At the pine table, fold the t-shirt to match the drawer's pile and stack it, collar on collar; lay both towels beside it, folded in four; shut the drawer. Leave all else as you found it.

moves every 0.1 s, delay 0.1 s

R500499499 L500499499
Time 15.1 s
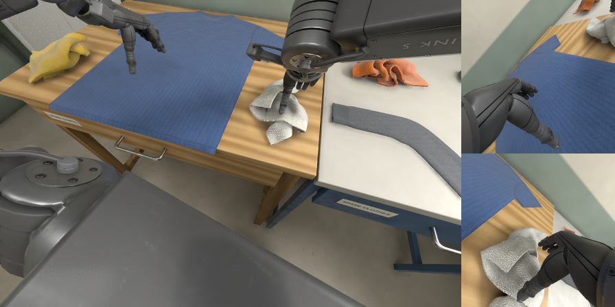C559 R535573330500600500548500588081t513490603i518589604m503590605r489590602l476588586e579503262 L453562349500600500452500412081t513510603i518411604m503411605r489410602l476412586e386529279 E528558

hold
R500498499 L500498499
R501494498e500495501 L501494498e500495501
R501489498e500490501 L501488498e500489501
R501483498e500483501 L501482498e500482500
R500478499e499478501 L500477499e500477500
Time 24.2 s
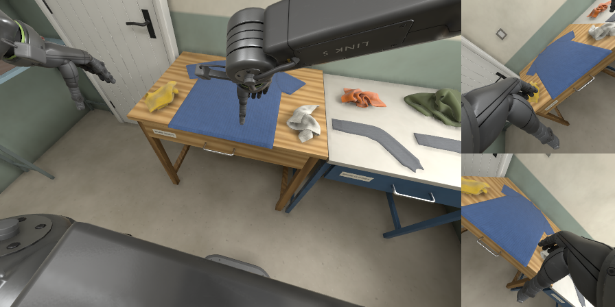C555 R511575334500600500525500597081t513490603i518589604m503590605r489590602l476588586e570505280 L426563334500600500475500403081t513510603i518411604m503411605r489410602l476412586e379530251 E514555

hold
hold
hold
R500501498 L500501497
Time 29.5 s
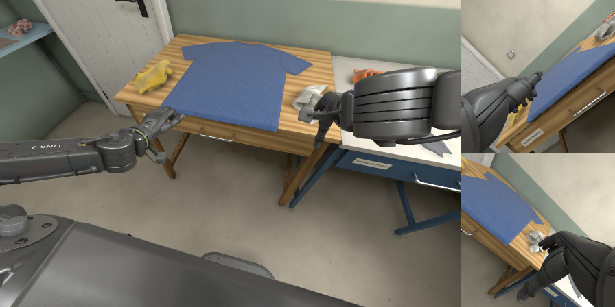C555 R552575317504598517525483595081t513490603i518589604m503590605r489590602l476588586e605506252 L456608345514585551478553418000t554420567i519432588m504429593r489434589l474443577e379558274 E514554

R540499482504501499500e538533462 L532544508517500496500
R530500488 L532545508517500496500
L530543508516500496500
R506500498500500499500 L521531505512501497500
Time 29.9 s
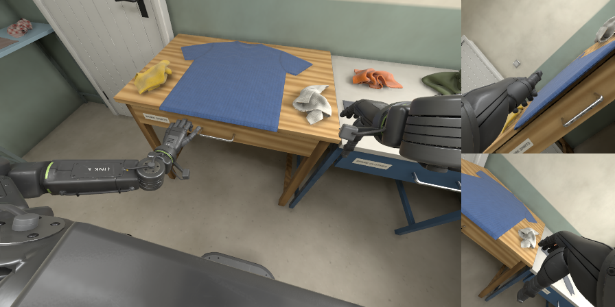C555 R565575312505597522526478594081t513490603i518589604m503590605r489590602l476588586e617515239 L466622349518573566481569430000t554420567i519432588m504429593r489434589l474443577e387577282 E514554

R500499499
hold
L501500499
hold
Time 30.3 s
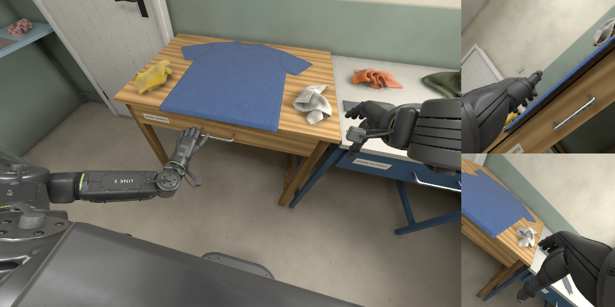C555 R566575311506597522525478594081t513490603i518589604m503590605r489590602l476588586e618516238 L471630350520565573483576437000t554420567i519432588m504429593r489434589l474443577e393587284 E514554

hold
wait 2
L500498499
hold
hold
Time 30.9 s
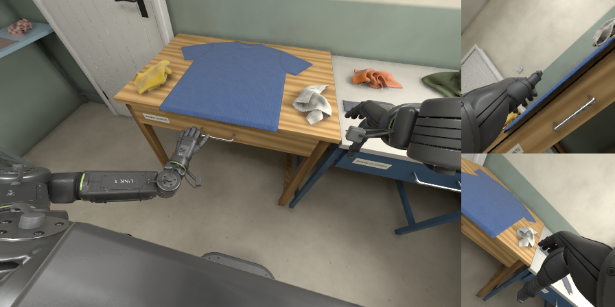C555 R566574311506597522525478594081t513490603i518589604m503590605r489590602l476588586e618516238 L472630350520565573483576437000t554420567i519432588m504429593r489434589l474443577e393587284 E514554

hold
L508513509502500499500e513511509
L517528519503499499500
L524538527505499499500
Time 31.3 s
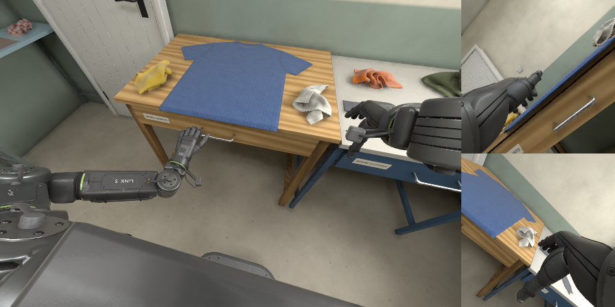C555 R566574311506597522525478594081t513490603i518589604m503590605r489590602l476588586e618516238 L472631351520565574483576438000t554420567i519432588m504429593r489434589l474443577e394587285 E514554

L527542529505500499500
L527543529505500499500
L526541529505500499500
L521532527
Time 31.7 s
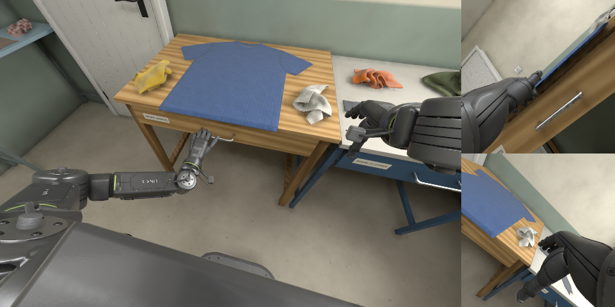C555 R566574311506597522525478594081t513490603i518589604m503590605r489590602l476588586e618515238 L480644361521560577484580442000t554420567i519432588m504429593r489434589l474443577e406599289 E514554

L514521526
L509514525
L507511523e522503511
L504511516
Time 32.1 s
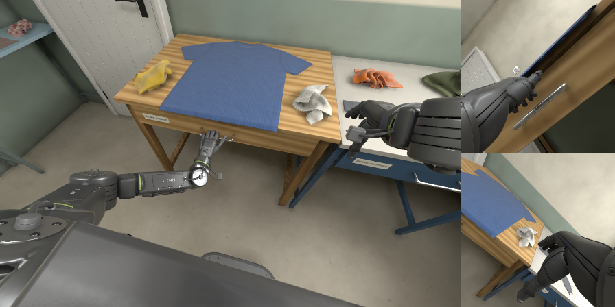C555 R566574311506597522525478594081t513490603i518589604m503590605r489590602l476588586e618515238 L486653370521557579485582445000t554420567i519432588m504429593r489434589l474443577e418605292 E514554

L502511509
L500512503
L500513500
L500516500
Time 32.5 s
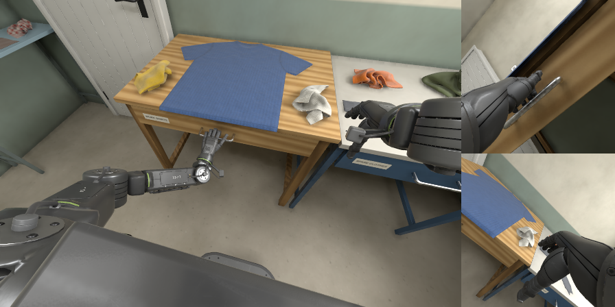C555 R566574311506597522525477594081t513490603i518589604m503590605r489590602l476588586e618516238 L487656374521557579485582445000t554420567i519432588m504429593r489434589l474442576e423606294 E514554

L500518501
Ll500501502
Li500503500r500504499l500502502
L500512502i500505499r500506499
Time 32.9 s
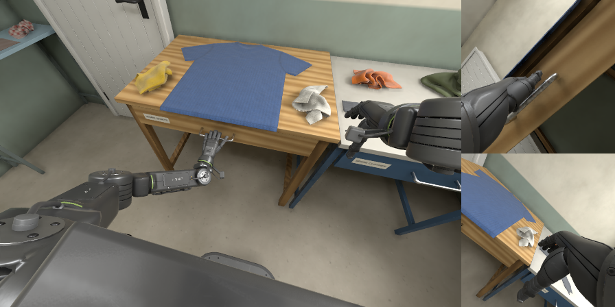C555 R566574312506597522525477594081t513490603i518589604m503590605r489590602l476588586e618516240 L487658375519556581484583446000t554420567i520429589m504429593r489430590l473441574e425608295 E514554

Li500506499r500508499l500503503
Li500507499r500509498l500502504
Li500508498r500510498l500503504
Ll502493500
Ll502492501
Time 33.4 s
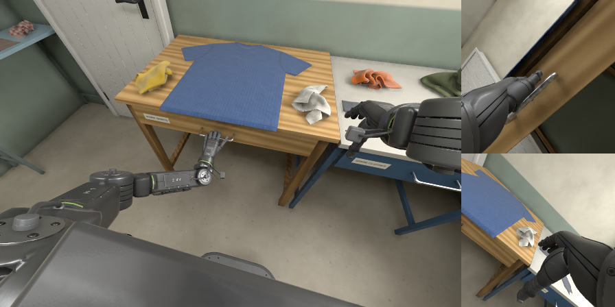C555 R566574312506597522525477594081t513490603i518589604m503590605r489590602l476588586e618516240 L487658375518556581484583446000t554420567i520429589m504429593r488430590l473441574e425608295 E514554

Ll503504503
Ll502504503
Ll502504503
Li499506498l502504503
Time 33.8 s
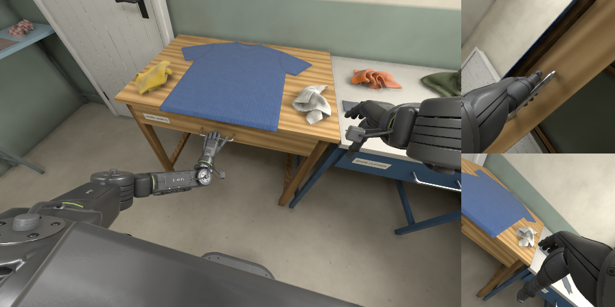C555 R566574312506597522525477594081t513490603i518589604m503590605r489590602l476588586e618516239 L487659375518556581485583446000t554420567i520430589m504429593r488432590l474439572e426608295 E514554

hold
Ll501504503
hold
Ll501504503
Ll500504503
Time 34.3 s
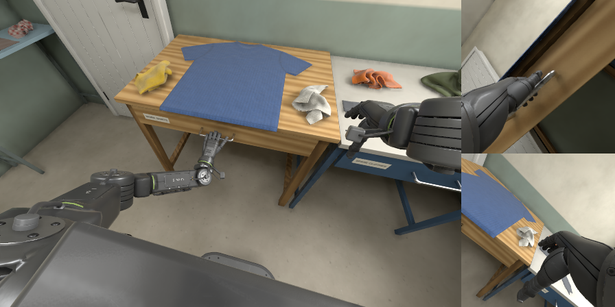C555 R566574312506597522525477594081t513490603i518589604m503590605r489590602l476588586e618516239 L487660375518557580485582446000t554420567i520431589m504429593r488433590l475442571e426608295 E514554

hold
Ll499504503
Ll499504503
Ll498504503
Ll498504503
Ll498505503
Ll497505503
hold
Ll497505502
Ll497505502
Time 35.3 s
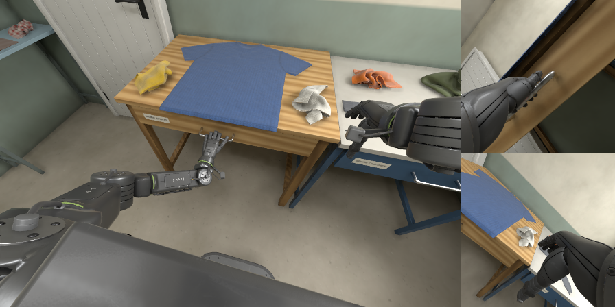C555 R566574312506597522525477594081t513490603i518589604m503590605r489590602l476588586e618516239 L487659375518557580484582446000t554420567i519432589m504429593r488434590l474445572e426608295 E514554

hold
Ll498505502
Ll498505502
hold
Ll498505502
hold
L499508501498503496500
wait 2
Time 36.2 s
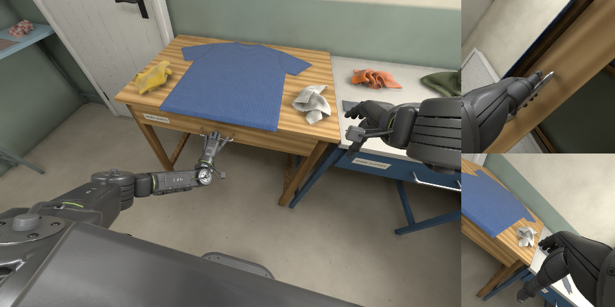C555 R566574312506597522525477594081t513490603i518589604m503590605r489590602l476588586e617516239 L487659375517557581484582446000t554420567i519432589m504429593r488434590l472448573e426608295 E514554

hold
L498507496
L496507492
L495506487
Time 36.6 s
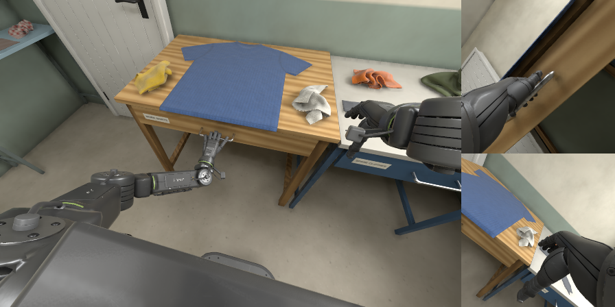C555 R566574312506597522525477594081t513490603i518589604m503590605r489590602l476588586e617516239 L487659374517557581484582445000t554420567i519431589m504429593r488433591l470449573e426608294 E514554

L494503483l500502502
L492498474l500502501
L491498467
L489499463l500502500
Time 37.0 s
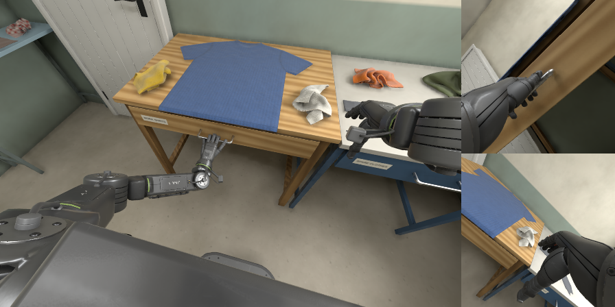C555 R566574311506598521525478594081t513490603i518589604m503590605r489590602l476588586e617515237 L485661369520558578484581444000t554420567i520432589m504429593r488434589l470453575e422608291 E514554

L489499463
L488499463r500503499e483498488
L488499463
L488499463
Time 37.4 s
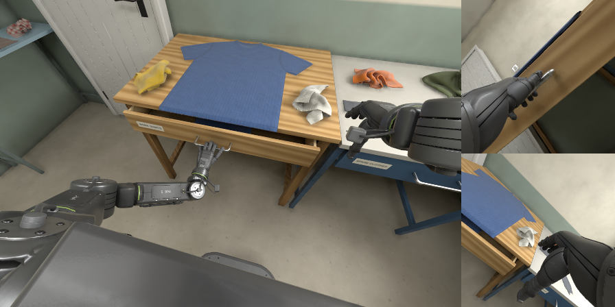C555 R566574311506597522525478594081t513490603i518589604m503590605r489590602l476588586e618516237 L483661359521559578484581444000t554420567i520433589m504429593r488435589l470454575e416607287 E514554

L488499462
L488499462
L487499462
L487499463e485503478
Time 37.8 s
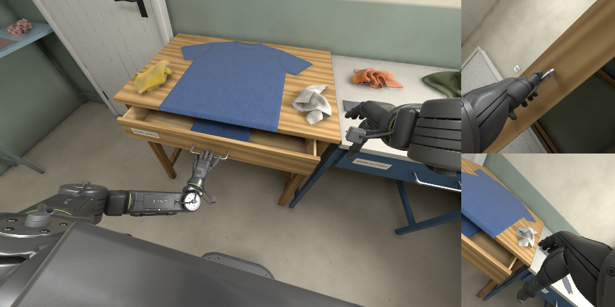C555 R566575311506597522525478594081t513490603i518589604m503590605r489590602l476588586e617516237 L480661348521559578484581443000t554420567i520433589m504429593r489435589l470454575e411607284 E514554

L488498465e485504476
L490498473e489504480
R499499498
hold
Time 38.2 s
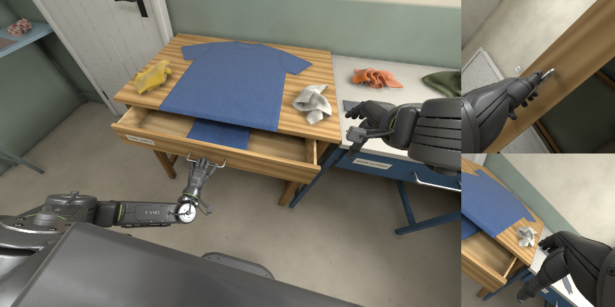C555 R566574311506597522525478594081t513490603i518589604m503590605r489590602l476588586e617515237 L477660339521559578484581443000t554420567i520433589m504429593r489435589l470454575e406607277 E514554

hold
hold
hold
L493499481e495502487
L490499468e490504474
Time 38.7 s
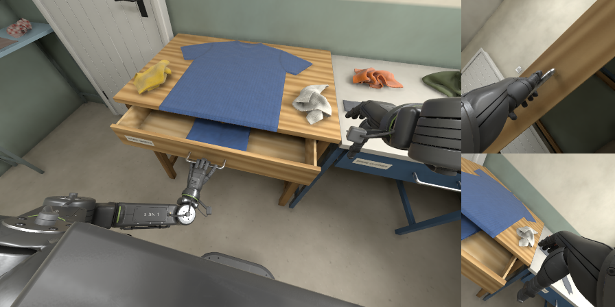C555 R566574311506597522525478594081t513490603i518589604m503590605r489590602l476588586e618516237 L477660339521558578484581444000t554420567i520433589m504429593r489435589l470454575e406607276 E514554

L487499457r500504498e486504464
L486499453e486504460
L486499452e487503459
L486500453e488502459
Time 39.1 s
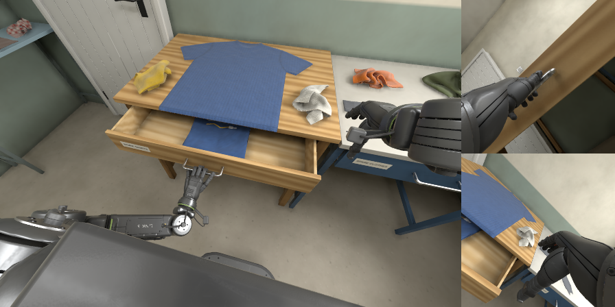C555 R566575311506597522525478594081t513490603i518589604m503590605r489590602l476588586e618516237 L474661329521559578484581443000t554420567i520433589m504429593r489435589l470454575e402608267 E514554

L486500453r500503499e490500458
L486500453e491499457
L486500453e492497457
L486500452r500504499e494496457
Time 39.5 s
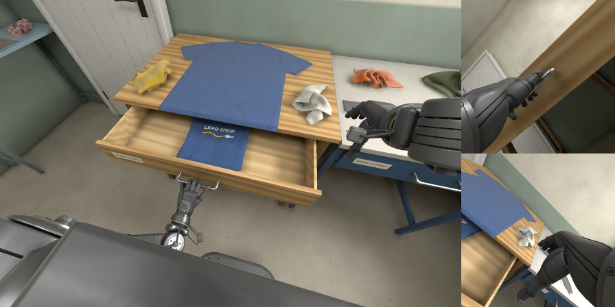C555 R566575311506597522525478594081t513490603i518589604m503590605r489590602l476588586e618516237 L470661316521559578484581443000t554420567i520433589m504429593r489435589l470454575e399609255 E514554

L486500452e495495456
L487500455e497494458
L490500466e498495469
hold
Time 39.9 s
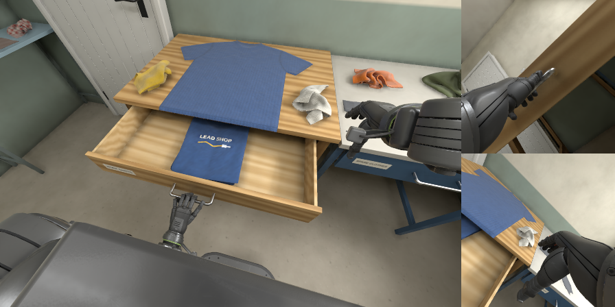C555 R566575311506597522525478594081t513490603i518589604m503590605r489590602l476588586e618516237 L467661302521559578484581444000t554420567i520432589m504429593r489435589l470454575e396607241 E514554

L496500489
hold
hold
hold
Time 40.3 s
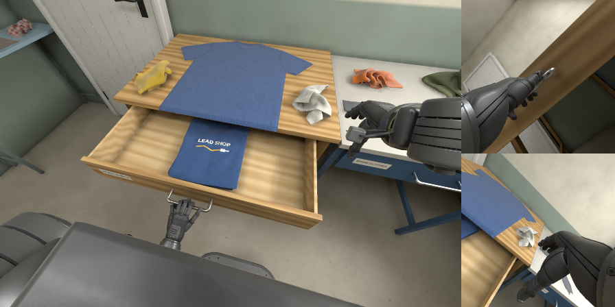C555 R566575311506597522525478594081t513490603i518589604m503590605r489590602l476588586e618516238 L466661298521558578484581444000t554420567i520432588m504429593r489435589l470454575e396606237 E514554

L496499489
L495499483e500498489
L493500479e500496484
L493500477e500496482
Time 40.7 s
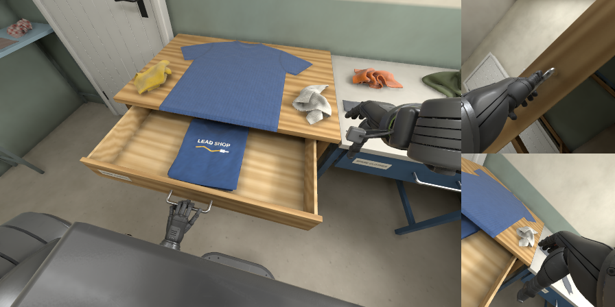C555 R566575311506597522525478594081t513490603i518589604m503590605r489590602l476588586e618516237 L465661296521559578484581444000t554420567i520432588m504429593r489435589l470454575e396606236 E514554

L493500476e500496483
L493500476e500496483
L493500477e500495483
L493500478e501495484
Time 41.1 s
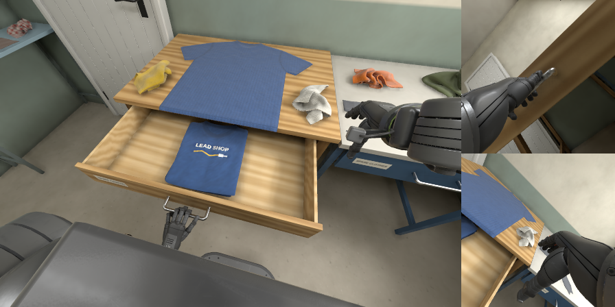C555 R566575311506597522525478594081t513490603i518589604m503590605r489590602l476588586e618516238 L464661291521559578484581444000t554420567i520432588m504429593r489434589l470454575e396604231 E514554

L494500483
hold
hold
hold
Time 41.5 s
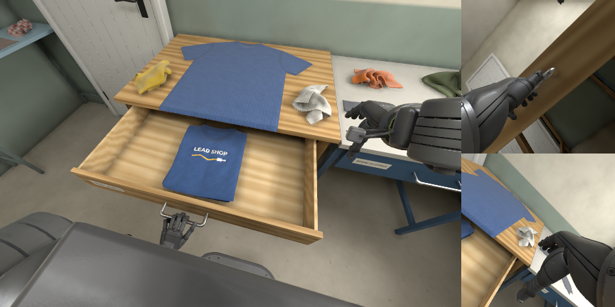C555 R566575311506597522525478594081t513490603i518589604m503590605r489590602l476588586e618516238 L463661286521558578484581444000t554420567i520432588m504429593r489434589l470454575e396603228 E514554

hold
L499500502
L501500509
L503499515
L505499522r500502499l500500501
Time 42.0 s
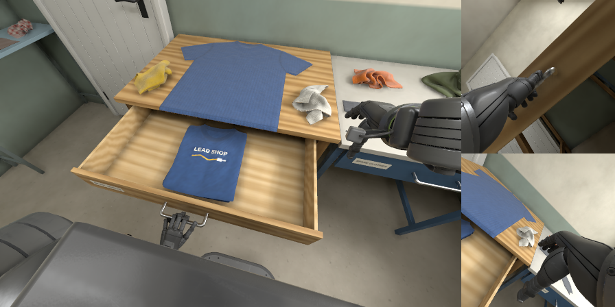C555 R566575311506597522525477594081t513490603i518589604m503590605r489590602l476588586e618516238 L463661288521558579485581444000t554420567i519435587m504429593r489437588l471455574e396603229 E514554

L508500535l500501501
L511500546l500501502
L513500552r500499501l500502501
L513500554r500501500
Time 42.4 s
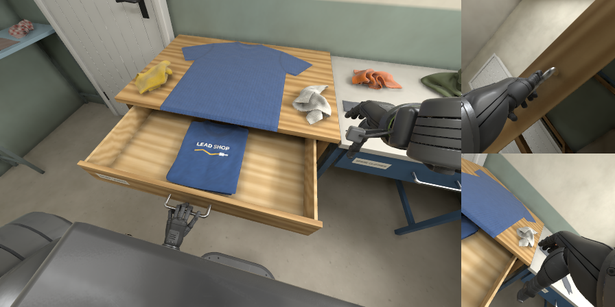C555 R566574312506597522525477594081t513490603i518589604m503590605r489590602l476588586e618516239 L466661297520556580486583445000t554419567i519436587m504429593r489438588l472458575e399607231 E514554

L513499554
L513499554
L513499554
L513499555
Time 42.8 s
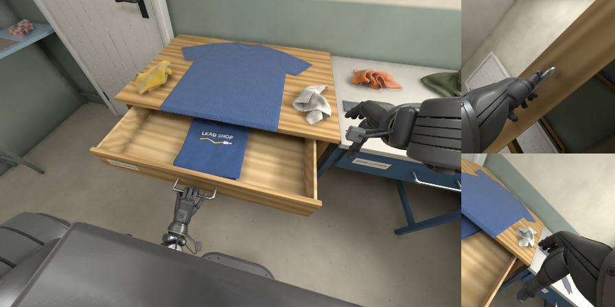C555 R566574312506597522525477594081t513490603i518589604m503590605r489590602l476588586e618516239 L470661313520556580486583445000t554419567i519436587m504429593r489439588l472459575e402611238 E514554

L513499555
L513498554
L513498554
L513498554
